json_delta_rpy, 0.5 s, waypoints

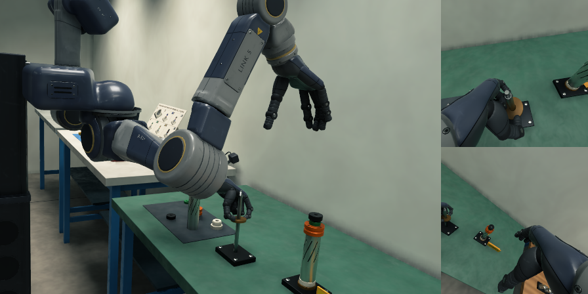R 374 -460 463, 0 0 -100, 100 0 0, 96, tips 15 -12 123, 21 106 124, 4 106 125, -13 107 122, -28 104 102. L 503 -146 115, -9 -49 -87, -97 -17 20, 24, tips 16 -20 108, 16 -74 108, 6 -45 63, -10 -43 56, -22 -41 51. Base. Camera -160 -1034 549, 53 83 -19, 85 -53 8

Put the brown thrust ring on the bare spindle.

{"right": {"position": {"x": -0.2, "y": -0.2, "z": -0.3}}, "left": {"position": {"x": 0.0, "y": 0.4, "z": -72.9}, "rotation": {"roll": 0.0, "pitch": 0.0, "yaw": 0.1}, "grip": 0.10, "thumb": {"thumb_x": 2.0, "thumb_y": -21.0, "thumb_z": -12.0}, "index": {"index_x": 3.0, "index_y": 20.0, "index_z": -6.0}, "middle": {"middle_x": 0.0, "middle_y": 0.0, "middle_z": -0.1}, "ring": {"ring_x": -0.2, "ring_y": -0.3, "ring_z": -0.1}, "little": {"little_x": 0.4, "little_y": 0.0, "little_z": 0.0}}}
